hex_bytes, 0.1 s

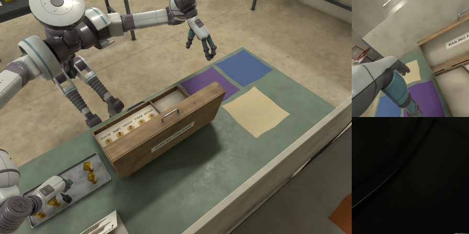R -524 934 343, -24 95 19, 62 0 78, 21, tips 21 37 153, 30 78 154, 6 79 155. L 90 748 998, 0 100 0, -74 0 67, 119, tips 22 14 152, 30 -130 154, 6 -130 154. Base. Camera 1056, -3 79 61, 100 4 0

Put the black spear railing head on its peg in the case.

7FB801812800800800D46800800800800800800800800800800800800800800800000800800800800800800800800800800800800
